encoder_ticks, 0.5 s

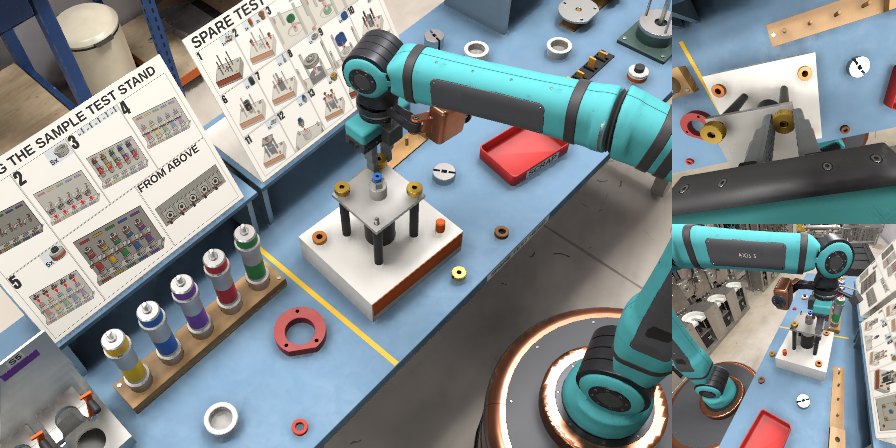R joints -1 -8 103 0 85 -162, 580 8 206, 0 0 -100, -29 -96 0, 24. Camera 134 782 1216, 35 -49 -80, -86 -50 -7
2039,1962,3217,2050,3012,204,24

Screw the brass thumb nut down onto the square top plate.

2037,1962,3217,2048,3011,808,0
